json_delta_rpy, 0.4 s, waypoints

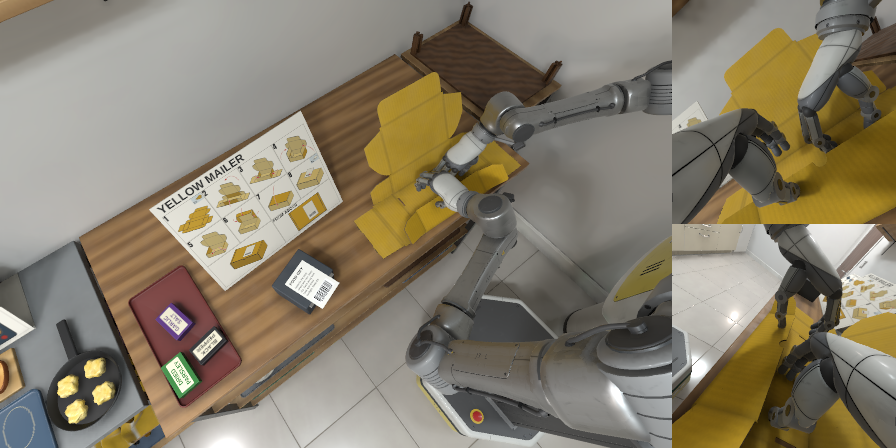R 532 -94 18, 1 1 -100, 10 99 1, 49, tips 13 18 134, 25 84 135, 7 83 135, -11 84 132. L 518 11 57, 34 -1 -94, -94 2 -34, 49, tips 13 -18 134, 25 -83 135, 7 -83 135, -11 -84 131. Base. Camera 258 496 916, 37 -22 -90, -59 -80 -5

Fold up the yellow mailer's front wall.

{"right": {"position": {"x": -2.5, "y": -1.0, "z": -11.2}, "rotation": {"roll": 0.0, "pitch": 0.6, "yaw": 0.2}, "grip": 0.34, "thumb": {"thumb_x": 1.0, "thumb_y": 5.0, "thumb_z": 1.0}, "index": {"index_x": 1.1, "index_y": 0.4, "index_z": 0.2}, "middle": {"middle_x": 0.4, "middle_y": 0.2, "middle_z": 0.3}, "ring": {"ring_x": 0.0, "ring_y": -0.1, "ring_z": 0.0}}, "left": {"position": {"x": 6.3, "y": 0.6, "z": -8.8}, "rotation": {"roll": -0.1, "pitch": -1.5, "yaw": 0.5}, "grip": 0.27, "thumb": {"thumb_x": 3.8, "thumb_y": -20.0, "thumb_z": -3.7}, "index": {"index_x": 0.0, "index_y": -0.7, "index_z": 0.0}, "middle": {"middle_x": 0.0, "middle_y": 0.1, "middle_z": 0.0}, "ring": {"ring_x": 0.0, "ring_y": -0.2, "ring_z": 0.0}}, "base": {"forward": -0.1, "left": 0.0, "turn_left": 0.0}}
